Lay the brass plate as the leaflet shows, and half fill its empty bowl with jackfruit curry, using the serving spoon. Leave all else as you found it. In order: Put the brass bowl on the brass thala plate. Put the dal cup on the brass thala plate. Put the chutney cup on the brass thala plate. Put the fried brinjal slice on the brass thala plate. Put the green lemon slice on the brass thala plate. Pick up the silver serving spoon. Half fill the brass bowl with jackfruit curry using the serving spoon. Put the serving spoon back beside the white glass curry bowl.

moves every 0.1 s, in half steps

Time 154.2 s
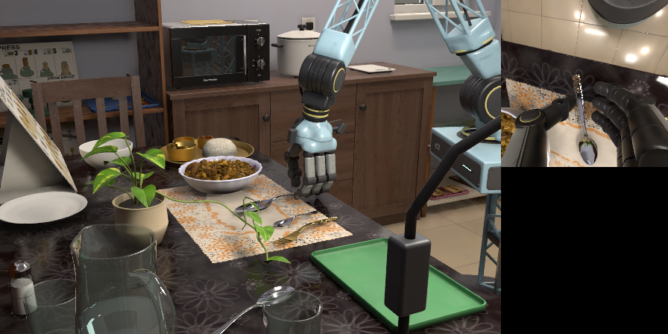C517 R527621589486598516551521416028t500473676i530524678m500524678r470525678e596470631

R497474500494494494500t500503500i500497500m500497500r500497500
R491456497490488490500t500503499i500499500m500499500r500499500
R482450490489484486500t500501500
R465454482487484485500
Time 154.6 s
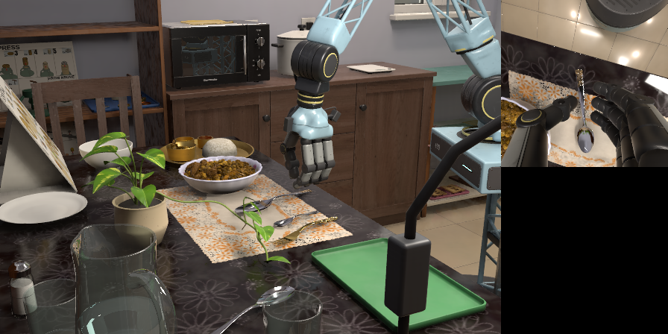C517 R525613588491599509558513420024t500476675i530523678m500523678r470523678e598469637

R455466475484484485500t500504499i500498500m500498500r500499500
R457480475487488487500t500500501i500499500m500499500r500500501
R470488482491492492500t500501500r500500501
R486494489t500505498i500498499m500497499r500497499
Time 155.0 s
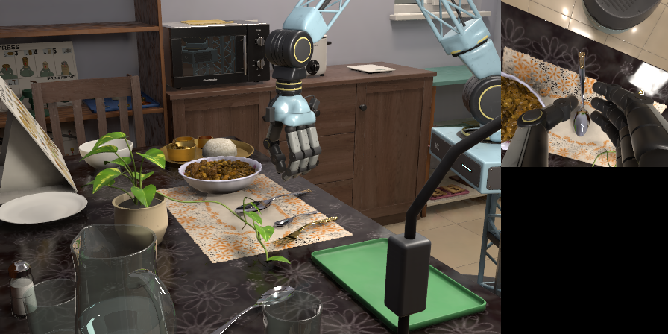C517 R517608583500600501566501425022t500476676i530522678m500522678r470523678e591473642

Rt500501500i500501500m500499500r500499500
Rt500499501i500500501m500500501r500499500
Ri500500501m500501501
R499502501500498500500
